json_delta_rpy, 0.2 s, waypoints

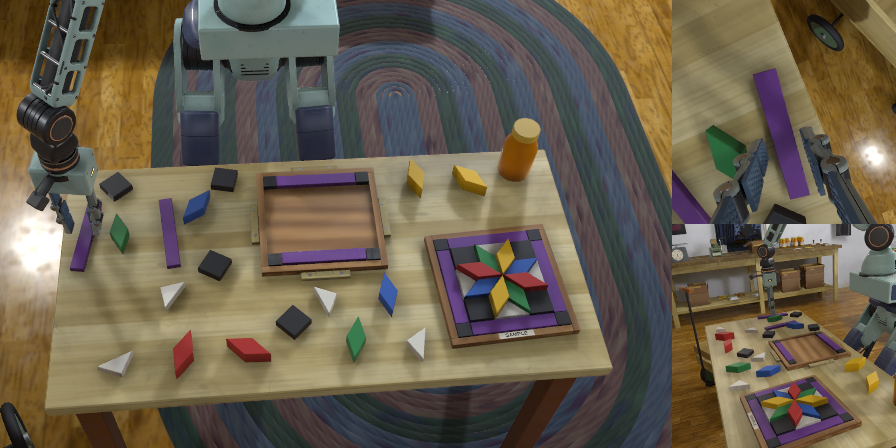R 407 -331 47, 0 0 -100, -14 -99 0, 38. Base. Camera 1348 -12 1334, -57 9 -81, 10 99 4

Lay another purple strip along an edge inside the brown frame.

{"arm": {"position": {"x": 0.0, "y": 0.0, "z": -5.0}, "rotation": {"roll": 0.0, "pitch": 0.0, "yaw": -0.1}}, "base": {"forward": -0.2, "left": 0.1, "turn_left": 0.0}}
